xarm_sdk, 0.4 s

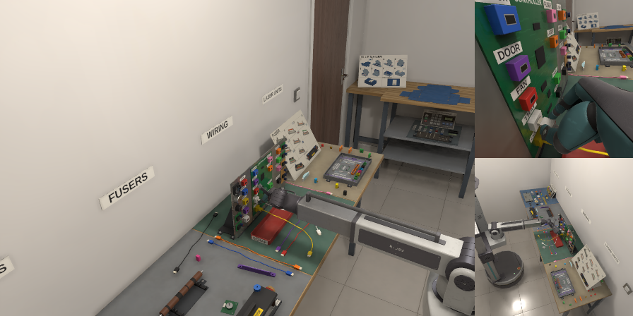R 823 -327 971, 67 -17 -72, -22 -98 4, 0, tips 19 34 122, 16 59 122, 7 32 70, -8 29 63, -17 31 56. Base. Camera 373 1015 1964, 34 -81 -47, -93 -35 -6
arm.set_servo_cartesian([823.1, -326.7, 970.9, 177.1, -44.0, -10.5])
arm.set_gripper_position(0)
arm.move_thumb(18.6, 34.2, 122.1)
arm.move_index(16.0, 59.3, 121.7)
arm.move_middle(7.1, 32.5, 70.0)
arm.move_ring(-7.7, 28.6, 63.5)
arm.move_little(-17.3, 31.1, 56.5)
base.move(0.0, 0.0, 0.0)

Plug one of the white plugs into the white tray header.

arm.set_servo_cartesian([825.3, -328.4, 972.6, 181.2, -40.2, -12.1])
arm.move_thumb(21.2, 53.6, 114.1)
arm.move_index(19.1, 39.9, 114.7)
arm.move_middle(7.1, 32.5, 69.8)
arm.move_ring(-8.0, 28.6, 62.5)
arm.move_little(-16.8, 30.7, 57.8)
